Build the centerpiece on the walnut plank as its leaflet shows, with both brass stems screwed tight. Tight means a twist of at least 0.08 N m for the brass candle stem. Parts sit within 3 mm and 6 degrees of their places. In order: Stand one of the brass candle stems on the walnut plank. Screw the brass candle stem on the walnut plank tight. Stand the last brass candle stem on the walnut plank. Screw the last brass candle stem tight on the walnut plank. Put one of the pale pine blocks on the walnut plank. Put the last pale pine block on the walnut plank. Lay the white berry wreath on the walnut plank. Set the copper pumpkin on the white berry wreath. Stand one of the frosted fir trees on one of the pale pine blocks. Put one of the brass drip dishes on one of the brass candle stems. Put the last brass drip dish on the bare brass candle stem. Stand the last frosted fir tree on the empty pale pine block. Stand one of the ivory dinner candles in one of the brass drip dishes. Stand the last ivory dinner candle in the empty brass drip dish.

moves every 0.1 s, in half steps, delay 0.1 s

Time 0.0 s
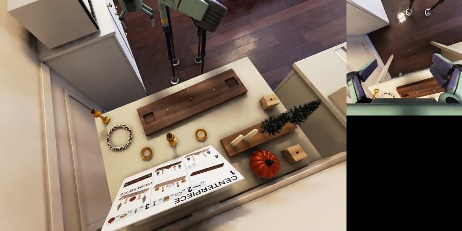C568 R441629419500600500600500502120e519606394

hold
R500494500
R500482500e500482500
R500470500e500468500
R500468500e502466500
R500478500e500476500
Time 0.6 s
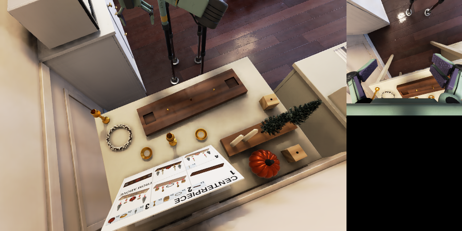C568 R441624419500600500600500502120e519601394

hold
hold
hold
hold
hold
B506499502
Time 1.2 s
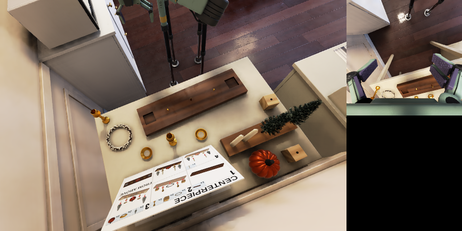C568 R441623419500600500600500502120e519600394

B518496505
B533492508
B546490511
B555488513
B560487515
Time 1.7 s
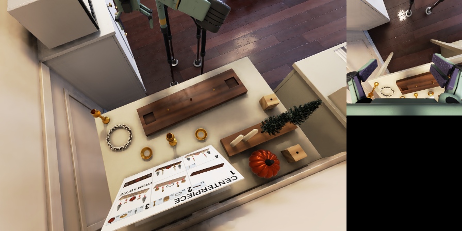C568 R441623403500600500600500505120e520600377

B561487516
B557488515
B551489513
B540491510
B528494507
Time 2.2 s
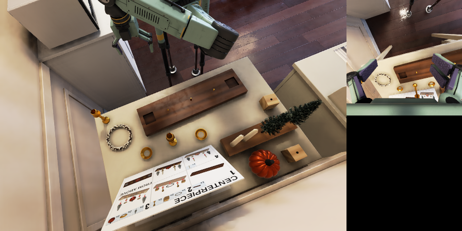C568 R443623370500600500599500510120e523600350

B514497504
hold
hold
hold
hold
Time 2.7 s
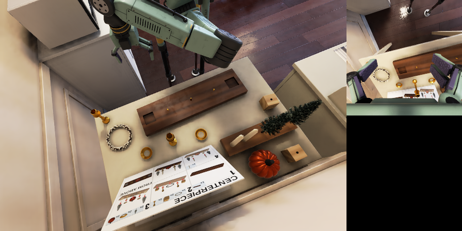C568 R444623364500600500599500511120e524600346

hold
hold
R490502492500500500460e501484506
R476506482500498500460e503462514
R457512466500490500460e491442518
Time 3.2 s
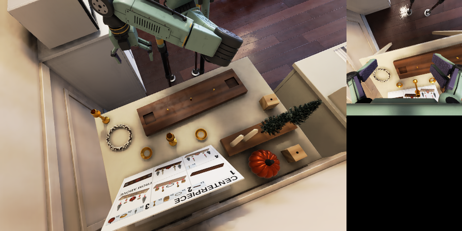C568 R441624362500600500599500512116e524596348

R437516449500484500460e469454506
R422522436500478500460e446474492
R416524433498476502460
R411526432498476502460
R410528434498478502465
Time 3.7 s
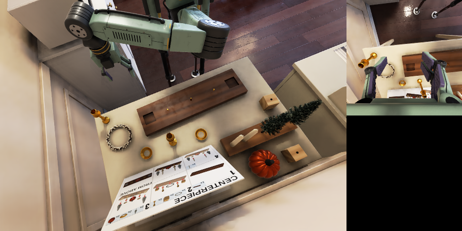C568 R422629346501600501595499530073e509590346

R410530434498480500500
R410532436498480500500
R410532436496480503500e415510492
R412534435496480503500e416512496
R417534441498484502500e418518499
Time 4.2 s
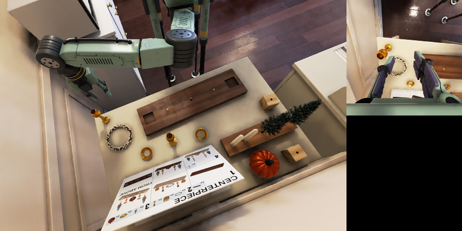C568 R399637329501600501588499547048e486593343

R425534449498488502500
R448526463
R469520477498496500500
R484514489498498500500
R493508495
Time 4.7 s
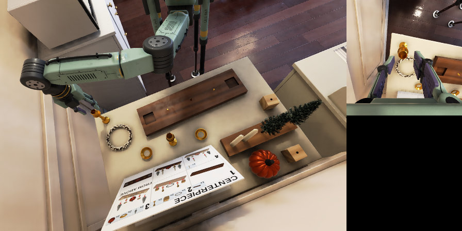C568 R387644320501600501585499552048e472597343

R498504498
hold
hold
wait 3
R500498502
hold
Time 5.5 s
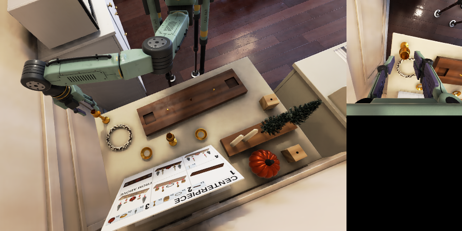C568 R386644320500600500585500552048e472597343

hold
hold
R498512502
R499524504
R498534502
R500538500
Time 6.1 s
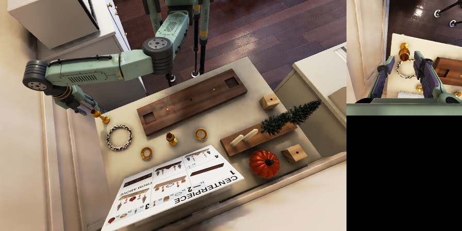C568 R386647321500600500585500552047e473600342

R500534500
R500526500e504508497
Re502500500
hold
hold
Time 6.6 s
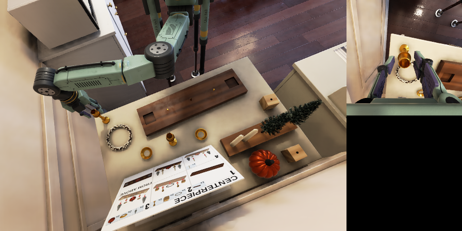C568 R386654321500600500585500552048e473602341

R500500500500500500468
hold
hold
hold
hold
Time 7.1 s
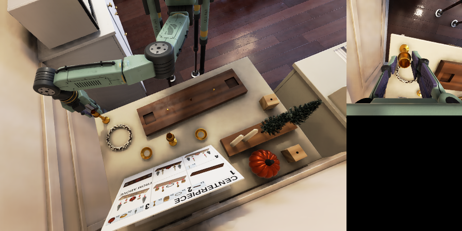C568 R386654321500600500585500552027e473602341

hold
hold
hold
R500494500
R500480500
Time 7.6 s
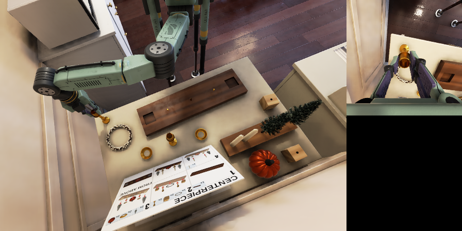C568 R386654321500600500585500552026e473602341

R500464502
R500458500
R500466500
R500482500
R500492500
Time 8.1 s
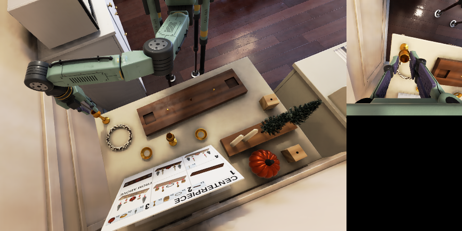C568 R386646321500600500585500552027e473598342

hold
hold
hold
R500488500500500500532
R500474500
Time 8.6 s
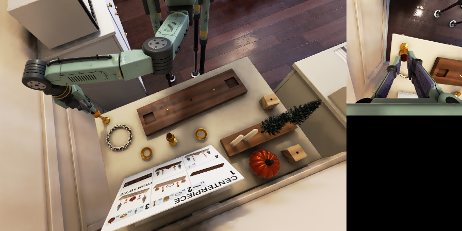C568 R386644321500600500585500552016e472598343

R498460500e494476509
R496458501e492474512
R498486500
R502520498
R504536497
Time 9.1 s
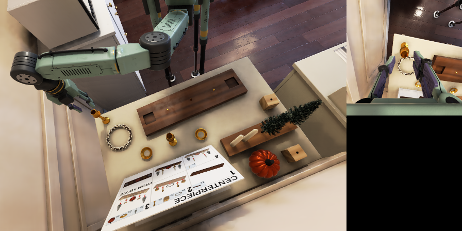C568 R386639321500600500585500552048e471595344

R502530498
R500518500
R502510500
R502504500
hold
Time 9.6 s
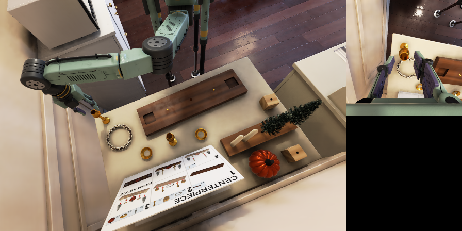C568 R386644321500600500585500552048e473597343

hold
R500512500
R500524498
R500534498
R500538500
R502534500e507510497
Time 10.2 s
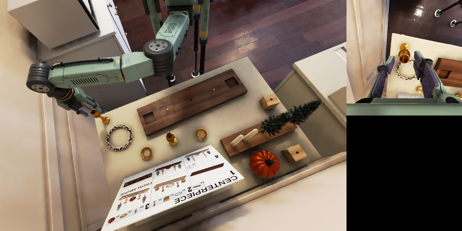C568 R386650321500600500585500552047e473601342

R502524500
R500510500
hold
hold
R500500500500500502468
hold
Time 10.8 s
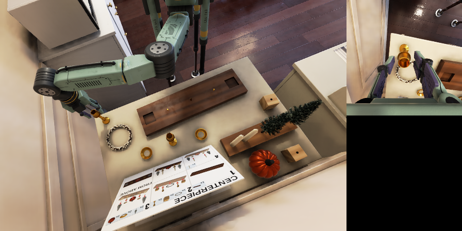C568 R386653321500600500585500552048e474602341

R500500500500500500500
hold
hold
hold
hold
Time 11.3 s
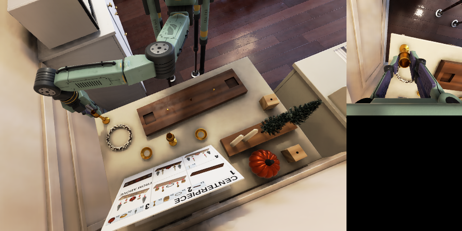C568 R386653321500600500585500552026e474602341

hold
R500492500
R500478500
R500466500
R500460500
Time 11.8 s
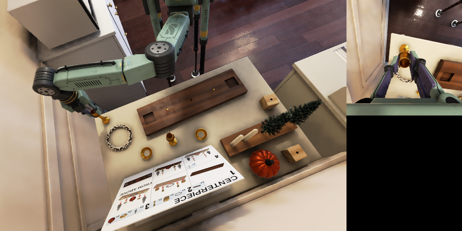C568 R386651321500600500585500552026e474600342

R500464500
R500478500
R500490500
hold
hold
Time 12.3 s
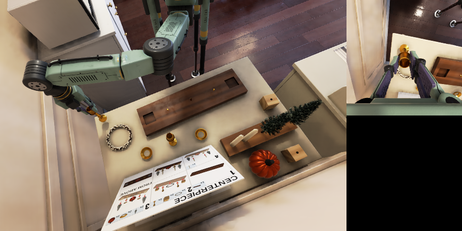C568 R386645321500600500585500552026e473598343

hold
R513496502500496500500
R529490505500490500500
R556482507500480500500e558478497
R580474511500472500500e581472499
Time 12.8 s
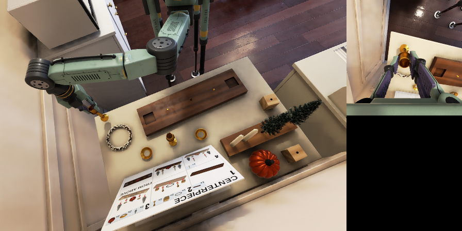C568 R392643322500600500581500558026e479596342

R598468512500464500500e598470503
R606466512502462500500e602474509
R606466512502460500500e601472517
R606466512502460498500e598472524
R603476509502460498500e591476527
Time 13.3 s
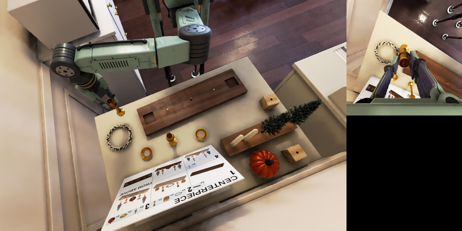C568 R419635325499600499557501582026e506589345

R605486506502460498500e594484531
R609496507502460500500e599490538
R614504509502460500500e602496543
R614512509502462500500e599500548
R613516507502462498500e594504553
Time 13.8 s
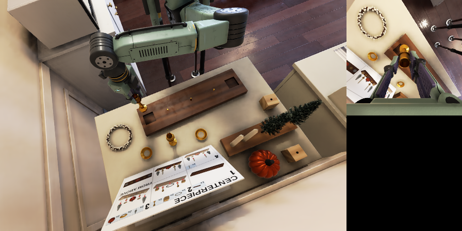C568 R448634327499600500524501597026e533587356

R601518507502466498500e582506554
R591520507502468498500e573508551
R564518504502476500500e550506537
R539514501500484500500e529504523
R518510501500492498500
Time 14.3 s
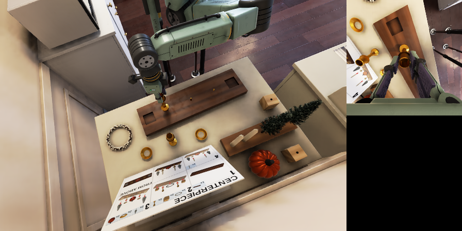C568 R468639328500600500500500600026e549588367

R506506501502496498500
R500502500502498500500
hold
hold
hold
R500508502
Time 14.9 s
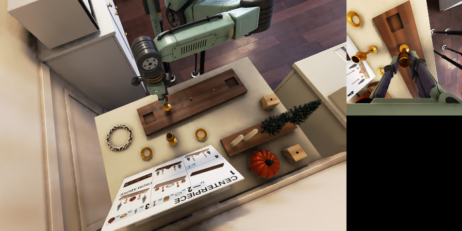C568 R469640328500600501497499600026e549589367

R502518502
R502522500
R500520500
R498514500
R500510500
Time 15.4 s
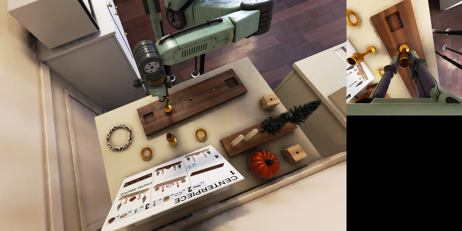C568 R469645328500600501498499600026e550591367

hold
hold
R502502500498516500500
R500502500498534500500
R500502500500564500500
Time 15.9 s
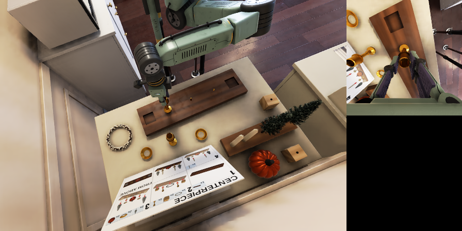C568 R469645328500600500505500600026e550593366

R500502500500592500500e504534487
R500502500500608500500
R500502500500612500500
R502502500500616500500e503522493
R502502500500614500500e502506500
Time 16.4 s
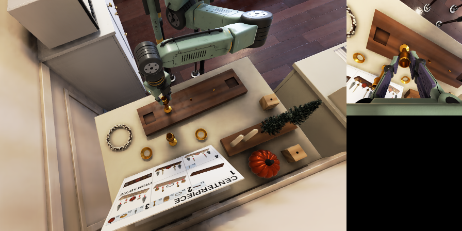C568 R469645329500600500580500560026e550601363

R500502500500612500500e502510498
R500502500500614500500e502500502
R500502500500614500500e500506498
R500502500500616500500e500496502
R502502500500612500500e500502500
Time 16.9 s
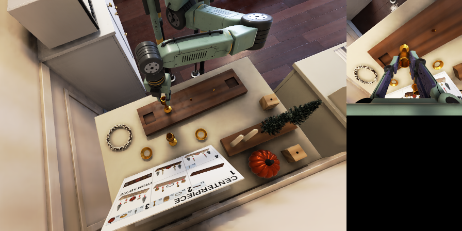C568 R469646329500600500592500462026e551602363

R500502500500612500500e501492504
R500502498500614500500e500500500
R500502500500616500500e500500500
R500502498500614500500e500502498
R500502498500614500500e500504498
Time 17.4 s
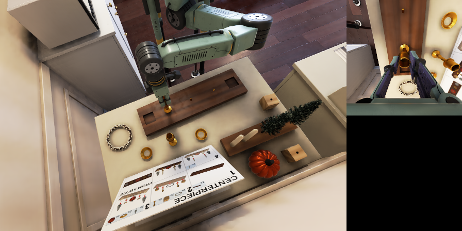C568 R469646329500600500515500401026e551601363

R500502500500614500500e500500500
R500502500500614500500e499510496
R500502500500616500500e500496502
R498502498500614500500e500504498
R498502500500614500500e498492502
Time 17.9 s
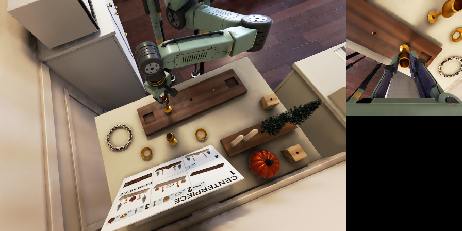C568 R469646329500600500422500437026e551602363

R498502500500614500500e500500500
R498502500500614500500e500500500
R498502500500612500500e500502498
R498502500500610500500e499514494
R498502500500604500500
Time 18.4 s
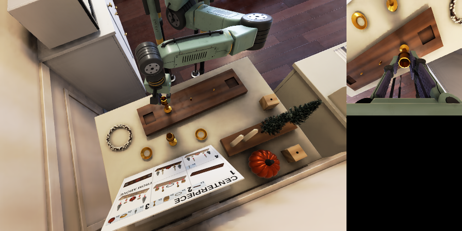C568 R469646328500600500406500535026e551602362

R500502500500580500500e496528489
R500504500500552500515
R500504500500526500513
hold
hold
